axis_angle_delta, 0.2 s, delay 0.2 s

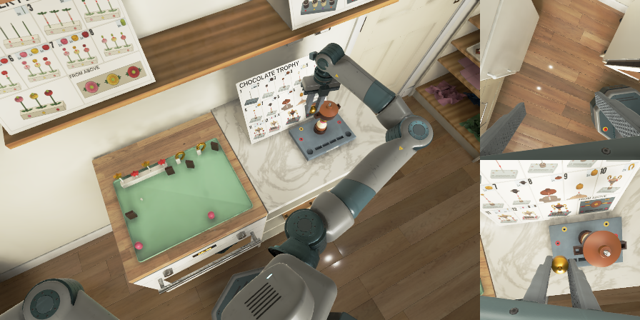R 260 -740 1114, 0 2 -100, -74 -67 -1, 29. L 560 553 1072, 0 0 -100, 0 -100 0, 128. Base. Camera 119 8 2063, 25 -38 -89, -85 -52 -2

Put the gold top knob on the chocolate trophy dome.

right position: -4.5 -7.6 1.4; rotation: -0.87 0.16 0.46 0.9; gripper: 2.2
left position: 0.0 0.0 0.0; rotation: -0.65 -0.75 0.07 0.1
base: 0.0 0.0 0.0
